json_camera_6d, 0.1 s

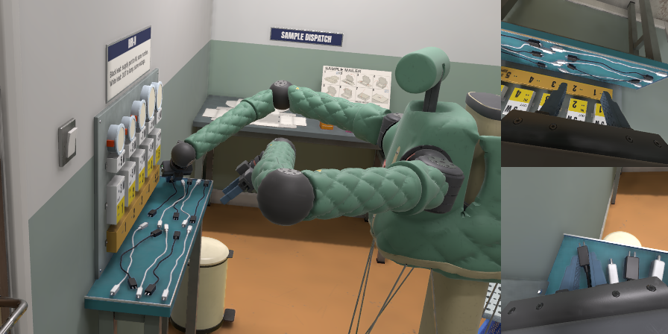R -308 45 2305, -32 43 85, 93 -5 38, 17. L -72 84 1757, -76 60 25, -6 32 -94, 60. Base. Camera 1591, 8 -94 -33
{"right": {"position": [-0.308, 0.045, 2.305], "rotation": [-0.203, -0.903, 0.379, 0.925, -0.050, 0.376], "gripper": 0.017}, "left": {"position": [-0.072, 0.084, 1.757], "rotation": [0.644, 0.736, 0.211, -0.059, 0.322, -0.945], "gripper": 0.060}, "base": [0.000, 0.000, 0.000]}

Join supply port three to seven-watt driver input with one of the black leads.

{"right": {"position": [-0.303, 0.038, 2.302], "rotation": [-0.203, -0.903, 0.379, 0.925, -0.050, 0.376], "gripper": 0.008}, "left": {"position": [-0.072, 0.083, 1.756], "rotation": [0.644, 0.736, 0.211, -0.059, 0.322, -0.945], "gripper": 0.040}, "base": [0.000, 0.000, 0.000]}
